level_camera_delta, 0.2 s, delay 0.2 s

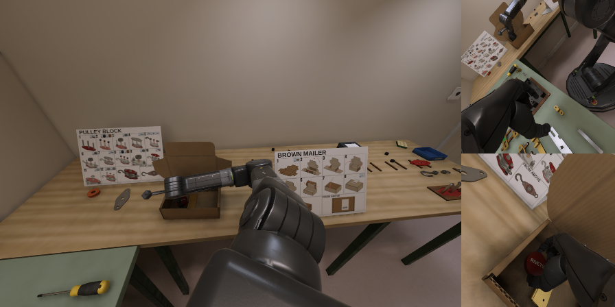R -234 601 463, 1 100 0, -28 0 96, 33, tips 15 14 124, 15 78 125, 7 45 63, -10 42 56, -22 42 51. L -368 504 -300, 0 100 -1, -24 0 -97, 40, tips 15 -9 124, 15 -85 125, 7 -43 74, -10 -40 66, -21 -39 59. Base. Head -66 35. Camera 626, 0 58 81, 100 0 0

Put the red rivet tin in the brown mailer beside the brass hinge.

R500506500500500500485t501515498i501485498m500500501r500500501l500500500 L500500500500500500501t500500500i500500500m500500500r500500500l500500500
